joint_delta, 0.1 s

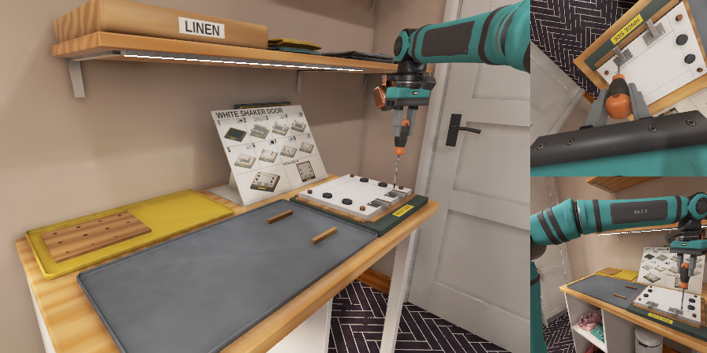R joints 10 4 83 0 93 -20, 679 -115 220, 0 0 -100, -16 99 0, 31. Base. Camera -92 430 352, 94 -18 -30, -19 -98 1

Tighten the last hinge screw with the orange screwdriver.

R502501498504503113494 B500500500
